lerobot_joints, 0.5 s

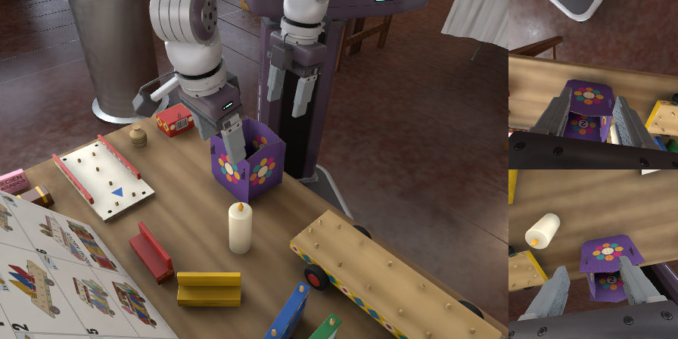R joints 25 40 24 81 11 46 -152, 442 -339 164, -10 19 -98, -88 -47 -1, 69. L joints -54 43 18 84 2 29 -9, 336 -197 161, 5 -9 -99, 88 47 0, 58. Torso joints 769. Base. Camera 919 -405 550, -71 18 -68, 22 98 4
{"right_j1.pos": 25.3, "right_j2.pos": 39.8, "right_j3.pos": 23.9, "right_j4.pos": 80.6, "right_j5.pos": 10.5, "right_j6.pos": 45.9, "right_j7.pos": -151.7, "right_grip.pos": 73, "left_j1.pos": -54.0, "left_j2.pos": 43.1, "left_j3.pos": 17.6, "left_j4.pos": 84.3, "left_j5.pos": 1.9, "left_j6.pos": 28.7, "left_j7.pos": -9.3, "left_grip.pos": 62, "t1.pos": 769.1, "forward.pos": 0.0, "left.pos": 0.0, "turn_left.pos": 0.0}

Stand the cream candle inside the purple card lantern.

{"right_j1.pos": 16.0, "right_j2.pos": 47.9, "right_j3.pos": 20.1, "right_j4.pos": 69.8, "right_j5.pos": 1.3, "right_j6.pos": 42.2, "right_j7.pos": -135.8, "right_grip.pos": 75, "left_j1.pos": -50.6, "left_j2.pos": 23.8, "left_j3.pos": 24.8, "left_j4.pos": 107.3, "left_j5.pos": 1.0, "left_j6.pos": 22.6, "left_j7.pos": -12.0, "left_grip.pos": 100, "t1.pos": 769.2, "forward.pos": 0.0, "left.pos": 0.1, "turn_left.pos": 0.0}
